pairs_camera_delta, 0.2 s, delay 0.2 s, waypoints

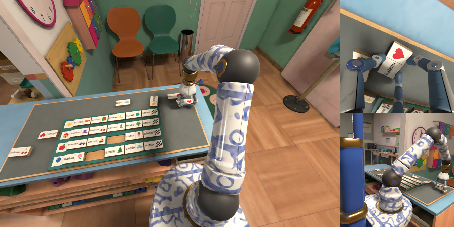R 90 -63 849, -1 62 79, 5 78 -62, 46, tips 0 -36 147, 22 17 145, -22 17 144. Base. Camera 663, 0 -62 -79

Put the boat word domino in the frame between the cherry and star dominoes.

position x=-5 y=-12 z=-15 rotation rx=+0.2 ry=+0.1 rz=-0.1 grip=-15 thumb thumb_x=+0 thumb_y=+12 thumb_z=-3 index index_x=-5 index_y=-8 index_z=-2 middle middle_x=+3 middle_y=-7 middle_z=-2 | base forward=+0 left=+0 turn_left=+0.0
